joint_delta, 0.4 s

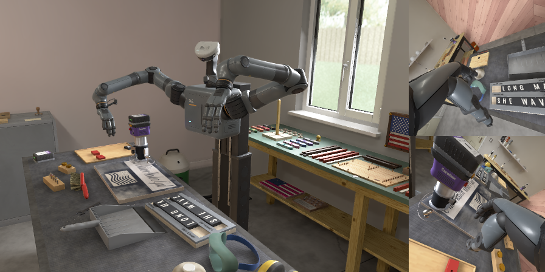R joints 85 116 -94 108 144 -69 -83, 419 -428 177, 1 2 -100, 22 98 2, 55, tips 17 11 123, 27 82 125, 6 82 125, -13 40 66. L joints 69 133 -52 115 -77 70 -145, 427 413 374, 0 0 -100, -90 -43 -1, 96, tips 17 13 122, 29 -106 123, 6 -107 125, -18 -107 121. Torso joints 720. Base. Camera 1280 1308 674, -65 -72 -27, -74 67 1

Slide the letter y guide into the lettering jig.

R531573382436495385293499t500500500i500500500m500500500r500500500 L500500501500500501500500 B500500500
